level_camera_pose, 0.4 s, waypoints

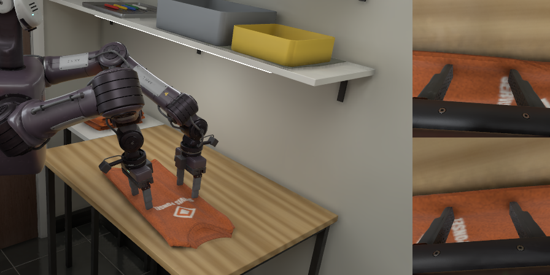R -121 693 1193, 19 97 13, -56 0 83, 78. L 12 694 1285, 0 100 0, 56 0 -83, 79. Base. Camera 722, 4 37 93, 99 -10 0
R470673548519597513444500583078 L503674571500600500556500417079 B500500500

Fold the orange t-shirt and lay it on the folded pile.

R470676549519597513443500582079 L503676572500600500557500418075
